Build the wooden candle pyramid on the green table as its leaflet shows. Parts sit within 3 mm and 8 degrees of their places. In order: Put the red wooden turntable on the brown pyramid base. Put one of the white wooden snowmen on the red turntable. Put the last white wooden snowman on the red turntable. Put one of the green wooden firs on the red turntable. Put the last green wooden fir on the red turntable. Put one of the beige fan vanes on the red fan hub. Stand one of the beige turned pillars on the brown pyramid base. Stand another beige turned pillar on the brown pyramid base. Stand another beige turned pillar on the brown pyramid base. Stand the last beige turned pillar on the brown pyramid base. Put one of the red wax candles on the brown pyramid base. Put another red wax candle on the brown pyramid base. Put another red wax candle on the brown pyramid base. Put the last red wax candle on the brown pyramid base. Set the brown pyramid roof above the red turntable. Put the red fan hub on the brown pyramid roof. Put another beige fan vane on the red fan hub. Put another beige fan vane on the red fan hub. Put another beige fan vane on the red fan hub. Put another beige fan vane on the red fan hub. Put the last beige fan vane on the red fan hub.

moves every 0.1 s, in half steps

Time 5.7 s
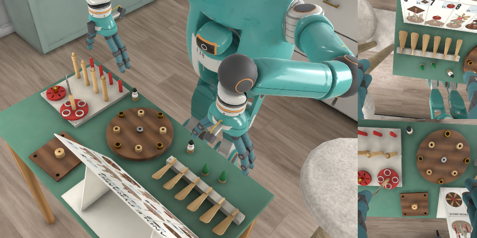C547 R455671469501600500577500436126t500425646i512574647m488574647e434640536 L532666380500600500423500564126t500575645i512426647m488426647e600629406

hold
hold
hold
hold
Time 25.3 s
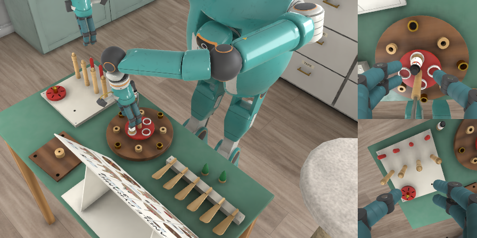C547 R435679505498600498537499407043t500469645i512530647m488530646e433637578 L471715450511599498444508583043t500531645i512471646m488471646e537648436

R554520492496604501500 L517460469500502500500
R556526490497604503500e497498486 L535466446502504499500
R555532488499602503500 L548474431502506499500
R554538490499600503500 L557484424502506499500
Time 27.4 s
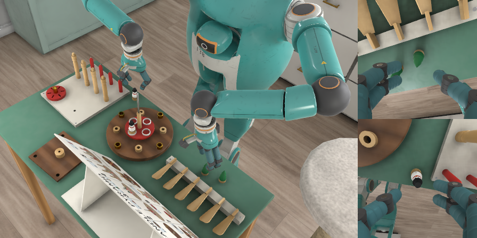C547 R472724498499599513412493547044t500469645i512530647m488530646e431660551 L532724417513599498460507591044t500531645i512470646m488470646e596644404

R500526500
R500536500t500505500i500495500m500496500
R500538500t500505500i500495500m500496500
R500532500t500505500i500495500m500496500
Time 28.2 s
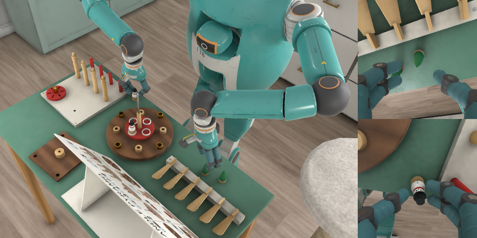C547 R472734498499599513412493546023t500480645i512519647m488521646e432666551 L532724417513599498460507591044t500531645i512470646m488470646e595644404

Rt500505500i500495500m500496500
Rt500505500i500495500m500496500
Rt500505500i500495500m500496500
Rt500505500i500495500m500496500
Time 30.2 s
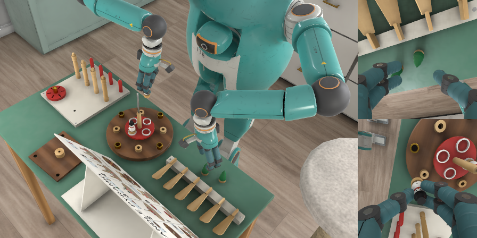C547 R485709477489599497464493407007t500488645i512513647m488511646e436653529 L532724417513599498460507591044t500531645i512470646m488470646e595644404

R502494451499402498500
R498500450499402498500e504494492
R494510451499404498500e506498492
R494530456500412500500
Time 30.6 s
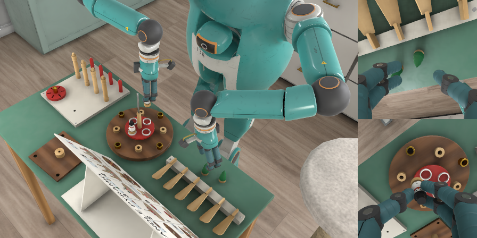C547 R484709467494599491526493404007t500488645i512512647m488511646e437652526 L532724417513599498460507591044t500531645i512470646m488470646e595644404

R494550464500426500500
R497554478500456500500t500507497i500492497m500495498
R497546492t500506498i500493498m500497499
R500528500i500493497
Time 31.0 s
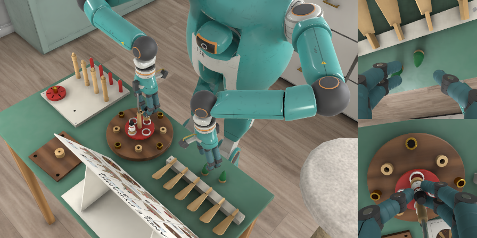C547 R483720461499600490565493424007t500488645i512512647m488511646e439658524 L532724417513599498460507591044t500531645i512470646m488470646e595644404

hold
hold
hold
R498502501499506498500
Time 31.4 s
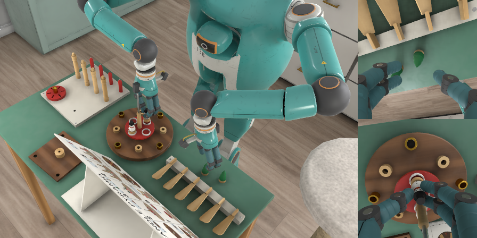C547 R484721461499600490564493424007t500487645i512512646m488511646e439659524 L532724417513599498460507591044t500531645i512470646m488470646e595644404

R498502501501512497500
R500502500501514497500
R500502500501512497500
R500504500501508497500
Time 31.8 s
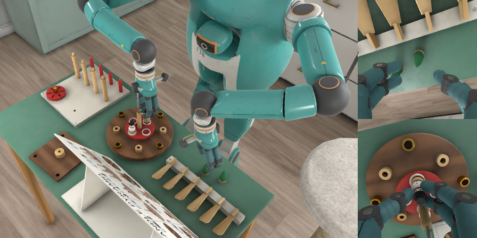C547 R483722461500600491557493418007t500487645i512512646m488511646e439660525 L532724417513599498460507591044t500531645i512470646m488470646e595644404

R500504500
R500506500
R500508500
hold
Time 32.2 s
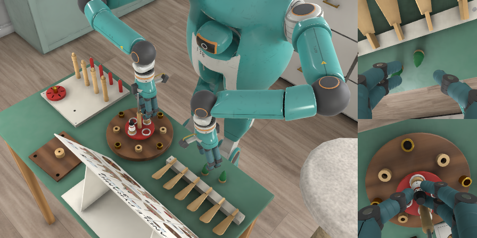C547 R483723461500600491556492417007t500487645i512512646m488511646e439660525 L532724417513599498460507591044t500531645i512470646m488470646e595644404

hold
hold
R500502500500502500500t500503499i500497499m500499500
R499502498501502502500t500499500i500499500m500499500
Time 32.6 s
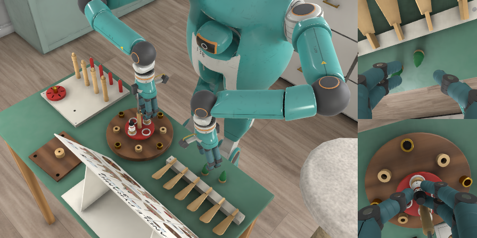C547 R483723461500600491555493417008t500487646i512513646m488512646e439661525 L532724417513599498460507591044t500531645i512470646m488470646e595644404

R499502498501502502500t500498500i500502500m500502500
Rt500497500i500503500m500503500
Rt500497500i500504500m500505500
Rt500492500i500508500m500509500
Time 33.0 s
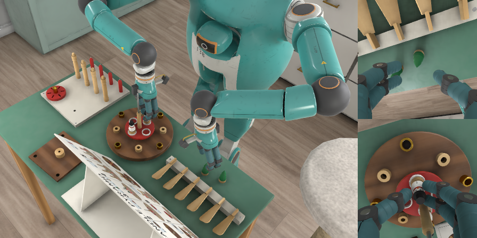C547 R483724461499600491555493417013t500484646i512515647m488514646e439661524 L532724417513599498460507591044t500531645i512470646m488470646e595644404

Rt500492500i500508500m500508500
Rm500507500
hold
hold
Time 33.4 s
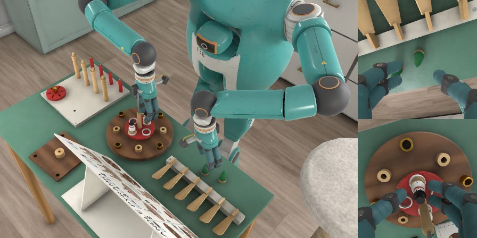C547 R483724461499600491555493417029t500476646i512523647m488523646e439661524 L532724417513599498460507591044t500531645i512470646m488470646e595644404

R501480502 L500516500t500495500i500504500m500505500
R501462504 L500534500
R501452504 L501544502498502501500i500504500
R501452508 L501546502t500495500i500504500m500504500
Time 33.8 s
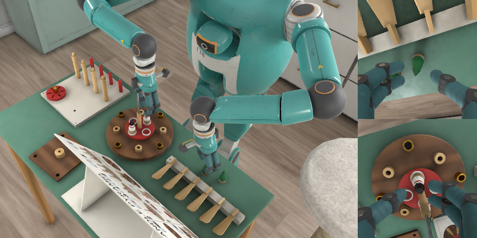C547 R483716461499600491555493417030t500476646i512523647m488523646e438657525 L532731417512599497461507592035t500526645i512474646m488475646e594648404

R495444523 L500538500t500496500i500504500m500504500
R491438541 L500530500t500496500i500504500m500504500
R487434561502500499500e479452549 L500518500t500496500i500504500m500504500
R483434575 L500510500t500496500i500504500m500504500
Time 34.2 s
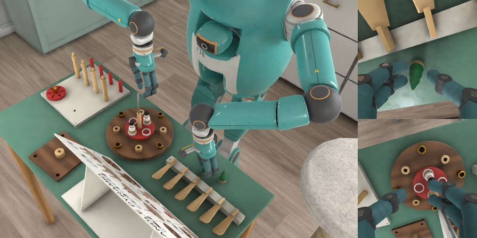C547 R481702472500600491555493417030t500476646i512523647m488523646e435649532 L532737417512599497461507592026t500522645i512478646m488479646e593651404

R477436582504500501500 L500504500t500496500i500504500m500504500
R472442585 Lt500496500i500504500m500504500
R465446584504500499500 Lt500496500i500504500m500504500
R456452582504500499500 Lt500496500i500504500m500504500
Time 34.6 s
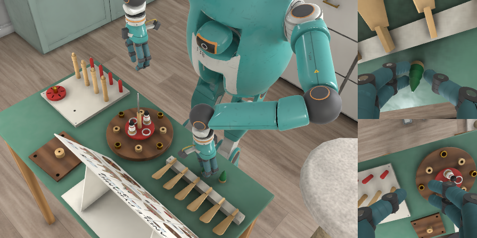C547 R475689490500600493555495417030t500476646i512523647m488523646e431640550 L532737417512599497461507592017t500517645i512483646m488484646e593652404

R443456574504500501500 Lt500496500i500504500m500504500
R429458566506500500500 Lt500496500i500504500m500504500
R417462553 Lt500496500i500504500m500504500
R408470540504500501500 L500498500t500499500i500501500m500501500
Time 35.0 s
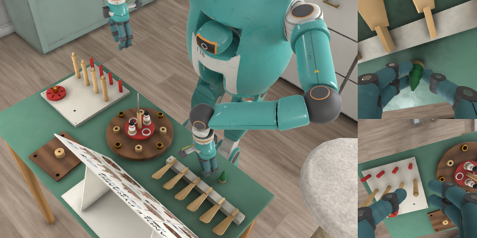C547 R459681504500600496555497416030t500476646i512523647m488523646e432634572 L532737417512599497461507592012t500514646i512486647m488486647e593652404

R400478523504500501500 L498480501t500496498i500503499m500503499
R396486512504500501500 L495458504500504500500t500491496i500505497m500506497e498470501
R396494503 L484436510500510500500t500489495i500507497m500508497
R401506500503500501500 L473420520500518500500
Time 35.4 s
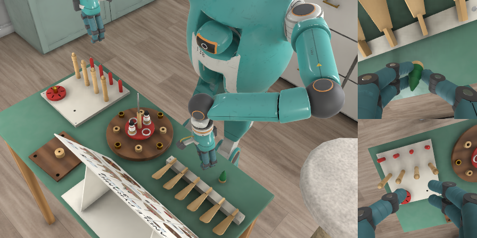C547 R437678506500600498555498416030t500476646i512523647m488523646e434633580 L530727418512599497466507594009t500513645i512487646m488487646e593646404

R422516499503500501500 L460412530502528499500i500507498m500508497
R448520496503500501500e497502492 L450410538502534499500
R473512496e499500496 L443414543500538500500
R493504498 L439420546500540500500
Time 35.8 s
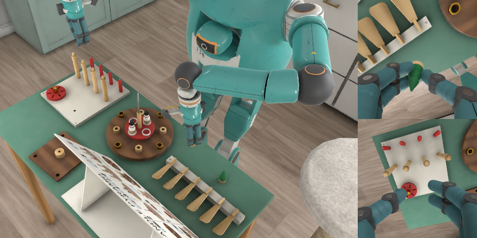C547 R427681506500600500555500416030t500476646i512523647m488523646e434634579 L519708427510599494491507599009t500513645i512487646m488487646e585638406

L434424550501544502500
L431430553501546502500
L429434553501548502500
R500500500 L427436554501550502500
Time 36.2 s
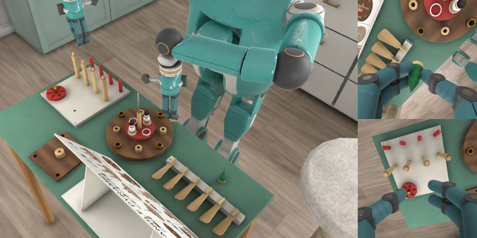C547 R427681506500600500555500416030t500476646i512523647m488523646e434634579 L504692438507599491526507596009t500513645i512487646m488487646e571631412

L424442557503552501500e430472543
L422450558500554500500e428474550
L419456559501556502500
L417466562501558502500
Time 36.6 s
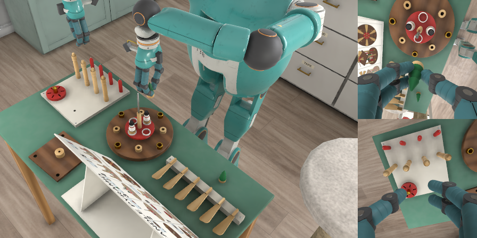C547 R427681506499600500555500416030t500476646i512523647m488523646e434634579 L489683449503599490558507581009t500513645i512487646m488487646e555626423

L415486562503558501500
L422512558503554501500
L451556536501534502500
L483592512
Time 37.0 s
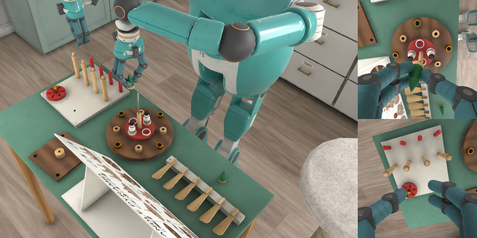C547 R427681506500600500555500416030t500476646i512523647m488523646e434634579 L474689461499600491584506554009t500513645i512487646m488487646e542630434

L499610498
L501612497
L500610500
L501606502
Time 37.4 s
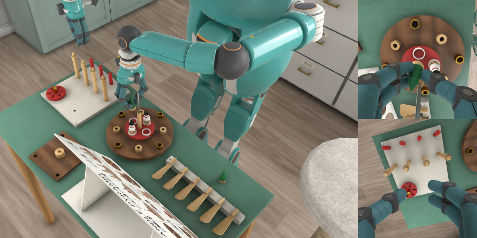C547 R427681506499600500555500416030t500476646i512523647m488523646e434634579 L474713461499600491584506555009t500513645i512487646m488487646e541643432

L502586499
L502562499
L500530500
hold
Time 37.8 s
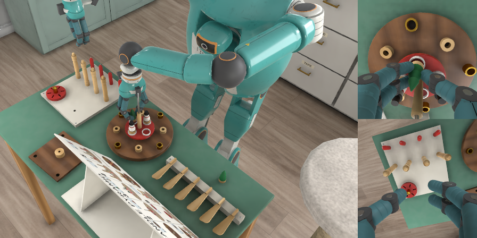C547 R427681506499600500555500416030t500476646i512523647m488523646e434634579 L474724461498600491583506555009t500513645i512487646m488487646e540651433

hold
L500500500
hold
L500502500498500501500
L501504502495500504500
L499504503
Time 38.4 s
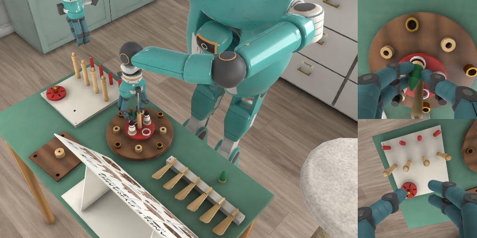C547 R427681506500600500555500416030t500476646i512523647m488523646e434634579 L474724461497599489583508555009t500513645i512487646m488487646e540650433

L498504501
L500508500
L500510500
hold
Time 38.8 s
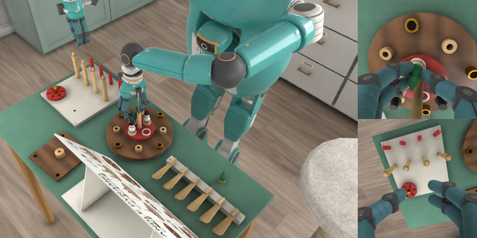C547 R427681506500600500555500416030t500476646i512523647m488523646e434634579 L474726461497599489583509555009t500513645i512487646m488487646e540651433

hold
hold
L500502500497500499500t500495498i500503499m500505498
L500504500t500501500i500501500m500501500
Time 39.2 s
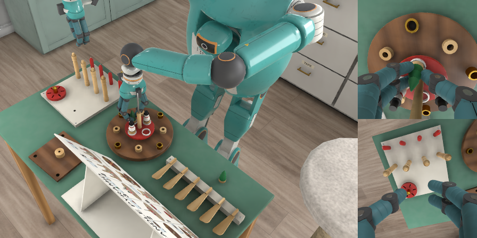C547 R427681506500600500555500416030t500476646i512523647m488523646e434634579 L474726461497599489583509555009t500513645i512487646m488487646e540651433

Lt500502500i500498500m500498500
Lt500503500i500497500m500497500
Lt500503500i500496500m500496500
Lt500508500i500492500m500492500
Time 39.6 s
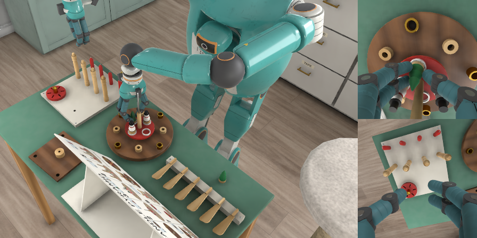C547 R427681506500600500555500416030t500476646i512523647m488523646e434634579 L474726461497599488583509555015t500516645i512485646m488484646e539651434

hold
hold
Lt500503500
L501490502t500508500i500492500m500492500
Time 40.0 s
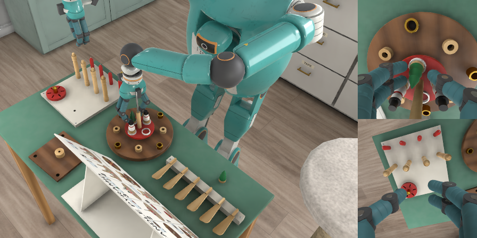C547 R427681506500600500555500416030t500476646i512523647m488523646e434634579 L474726461497599488583509555028t500523645i512478646m488478647e539651434

L501470504
L502454506
L502450506t500503500
L506444498500494500500i500498500
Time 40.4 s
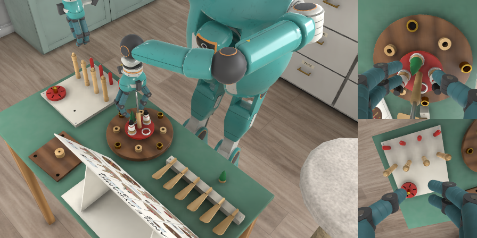C547 R427681506499600499555500416030t500476646i512523647m488523646e434634579 L474718462497599488583509554042t500530645i512471646m488471647e540647433

L514436485500484500500
L532440464500466500500
L555458439500442500500
L569478424500426500500
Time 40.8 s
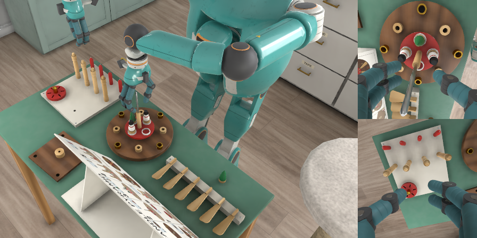C547 R427681506500600499555500416030t500476646i512523647m488523646e434634579 L481706455500599487567510574044t500531645i512470646m488470647e546639427

L576490418501420497500
L579500421501418497500e572488450
L582504424501418497500
L585508427500418500500
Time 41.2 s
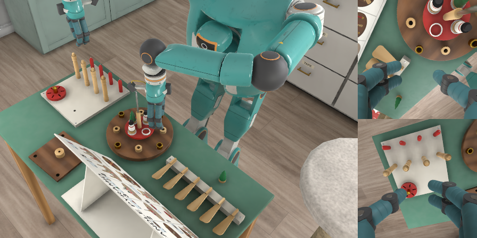C547 R427681506500600499555500416030t500476646i512523647m488523646e434634579 L498705437508599490512509599044t500531645i512470646m488470647e562637415

L588516430500418500500
L590518436501418497500
L592522440501420497500
L593526443502422499500
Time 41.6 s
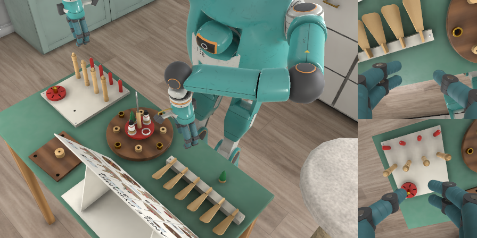C547 R427681506500600499555500416030t500476646i512523647m488523646e434634579 L517709423512599497454508588044t500531645i512470646m488470647e582638407

L595532449500422500500e597502482
L594540454500424500500
L589546457500428500500
L576548464500440500500
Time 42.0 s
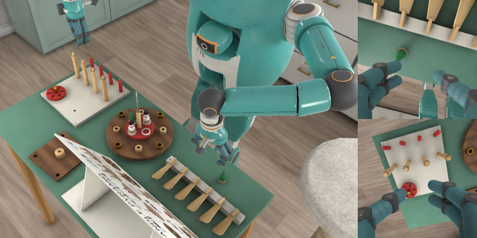C547 R427681506500600499555500416030t500476646i512523647m488523646e434634579 L537717413511599505413507549044t500531645i512470646m488470647e603640404

L553542476500458500500
L531530485500476500500
L513514494500490500500
hold
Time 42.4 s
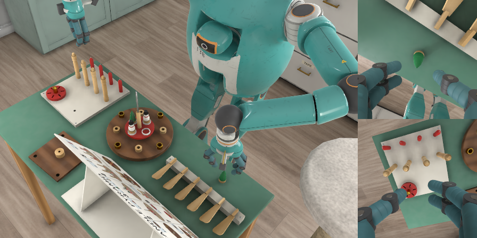C547 R427681506500600499555500416030t500476646i512523647m488523646e434634579 L545724409509599508405507529044t500531645i512470646m488470647e611642405

hold
L498516501t500496500i500504500m500504500
L499534503502502499500m500505500
L501544502t500496500i500504500
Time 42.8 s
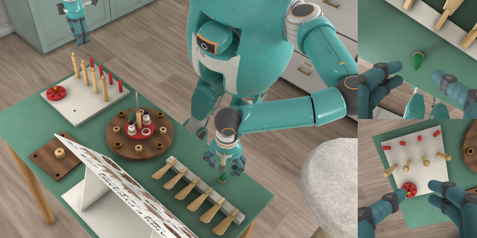C547 R427681506499600500555500416030t500476646i512523647m488523646e434634579 L545728410510599508405507530039t500528645i512472646m488473647e610644404

L500544500t500496500i500504500m500505500
L500538500t500496500i500504500m500505500
L500530500t500496500i500504500m500505500
L500518500t500496500i500504500m500505500
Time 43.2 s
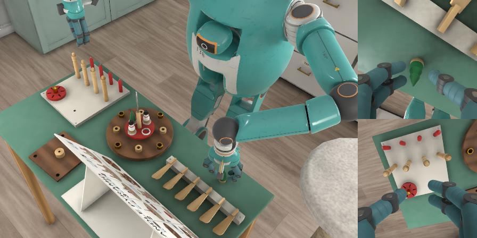C547 R427681506500600500555500416030t500476646i512523647m488523646e434634579 L545736410510599508405507530030t500524645i512476646m488478647e609649404

L500510500t500496500i500504500m500505500
L500504500t500496500i500504500m500505500
Lt500496500i500504500m500505500
Lt500496500i500504500m500505500
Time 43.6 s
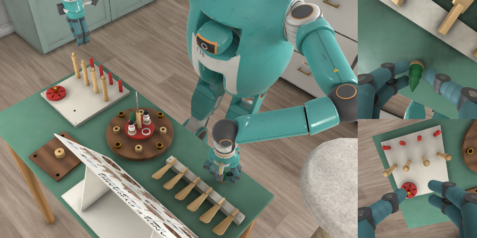C547 R427681506499600500555500416030t500476646i512523647m488523646e434634579 L545737409510599508405507530020t500519645i512481646m488484647e608649404

Lt500496500i500504500m500505500
Lt500496500i500504500m500505500
Lt500496500i500504500m500505500
Lt500501500i500504500m500501500
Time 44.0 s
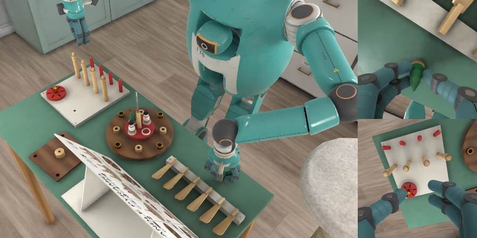C547 R427681506500600500555500416030t500476646i512523647m488523646e434634579 L545737410510599508405507530012t500516645i512485646m488488647e608649404

L500498500i500504500
L498482501t500499500i500499500m500502499
L493464504500498500500t500494498i500501499m500505498e500476500
L475452515500490500500t500490497i500503499m500507498e487472500
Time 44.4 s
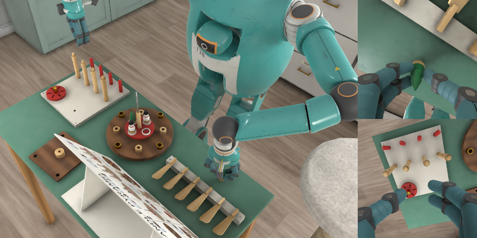C547 R427681506500600500555500416030t500476646i512523647m488523646e434634579 L545734410510599508405507530012t500517646i512487646m488488647e608647404

L456448525498482501500i500505498e470478499
L437450538498476501500i500505498e451482500
L427456546498472501500i500506498m500507497
L420464550497468499500
